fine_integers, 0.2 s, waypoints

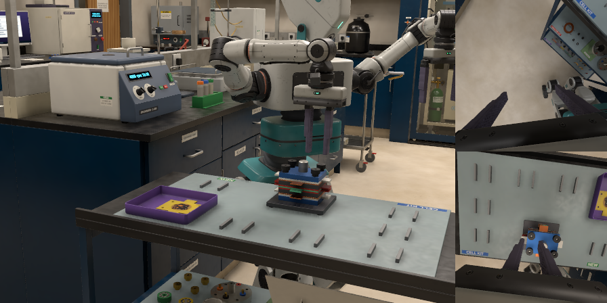R 536 -247 179, 0 0 -100, -77 -64 0, 37. L 336 355 256, 0 0 -100, 0 -100 0, 128. Base. Camera 1742 -1033 521, -89 39 -24, 40 92 1
53617,-24710,17853,-28404,13365,-22,3664,33590,35527,25567,-31415,2,-11,12800,0,0,0

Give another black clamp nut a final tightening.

53219,-24229,18036,-30820,5966,-14,3664,33594,35531,25570,-31414,2,-10,12800,-5,-2,-3
